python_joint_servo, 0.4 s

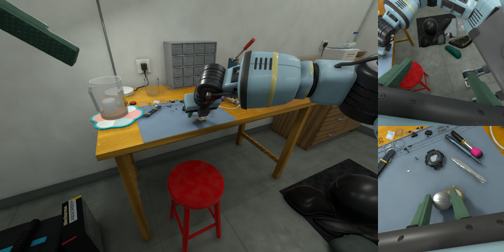R joints -24 141 67 87 -108 60 64, 758 -273 778, 65 -10 -76, -15 -99 0, 36. L joints 134 26 -38 103 -60 89 -26, 437 32 1016, -16 -78 -60, -91 36 -23, 110. Torso joints 139. Camera 286 -36 1045, 78 -35 -52, -41 -91 0
right.servo_j([-0.424, 2.460, 1.165, 1.518, -1.892, 1.055, 1.111])
right.gripper.move(0.036)
left.servo_j([2.345, 0.450, -0.660, 1.793, -1.047, 1.548, -0.460])
left.gripper.move(0.110)
torso.move(0.139)

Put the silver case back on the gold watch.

right.servo_j([-0.448, 2.410, 1.178, 1.510, -1.902, 1.036, 1.062])
right.gripper.move(0.000)
left.servo_j([2.340, 0.451, -0.661, 1.795, -1.048, 1.547, -0.462])
torso.move(0.140)
